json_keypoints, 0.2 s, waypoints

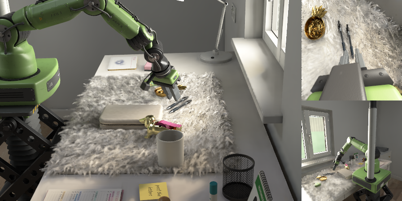R 565 70 66, 27 36 -89, 80 -60 0, 22. Camera 601 -1466 697, -7 92 -39, 100 6 -5
{"arm": {"points": [532.1, 26.7, 173.3, 548.1, 83.0, 66.3, 582.0, 57.6, 66.4]}}

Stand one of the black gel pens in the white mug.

{"arm": {"points": [535.8, 31.1, 154.0, 550.8, 87.6, 47.0, 585.1, 62.8, 47.1]}}
